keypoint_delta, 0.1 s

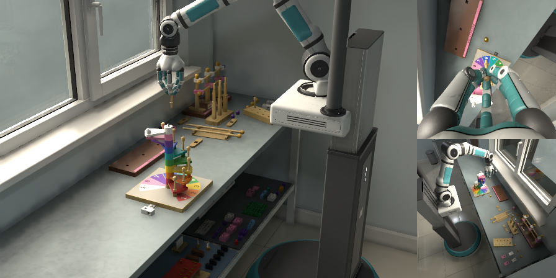R -144 797 2222, 0 100 0, 54 0 -84, 9, tips 0 -9 147, 10 -3 147, 8 11 148, -9 12 147, -11 -4 148. Base. Camera 1865, 0 41 91, 100 0 0

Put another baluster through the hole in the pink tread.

R474493454504501492497500510t500512493i491504495m488486489r509488492l516505491
